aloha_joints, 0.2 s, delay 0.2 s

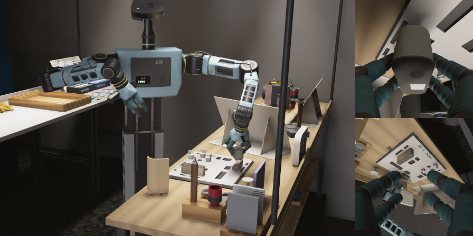R joints 71 60 -63 120 -69 80 46, 382 -104 295, -12 54 -83, -98 -22 0, 34, tips 18 -25 131, 19 25 131, -19 25 131, -19 -25 131. L joints 87 56 -114 88 -81 89 -64, 389 345 90, -46 8 -88, -8 -100 -5, 34, tips 18 24 130, 19 -25 130, -19 -25 131, -19 25 130. Torso joints 792. Base. Camera 2219 -425 743, -94 25 -25, 25 97 2
[1.512, 0.974, -1.988, 1.528, -1.406, 1.560, -1.113, 0.30, 0.018, 0.024, 0.130, 0.019, -0.025, 0.130, -0.019, -0.025, 0.131, -0.019, 0.025, 0.130, 1.244, 1.041, -1.094, 2.102, -1.210, 1.389, 0.810, 0.30, 0.018, -0.025, 0.131, 0.019, 0.025, 0.131, -0.019, 0.025, 0.131, -0.019, -0.025, 0.131, 0.792, 0.000, 0.000, 0.000]

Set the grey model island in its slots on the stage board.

[1.445, 1.042, -1.940, 1.772, -1.263, 1.361, -0.425, 0.17, 0.018, 0.010, 0.125, 0.019, -0.002, 0.122, -0.019, -0.002, 0.122, -0.019, 0.002, 0.122, 1.244, 1.042, -1.094, 2.103, -1.211, 1.389, 0.810, 0.30, 0.018, -0.025, 0.131, 0.019, 0.025, 0.131, -0.019, 0.025, 0.131, -0.019, -0.025, 0.131, 0.792, 0.000, 0.000, 0.000]
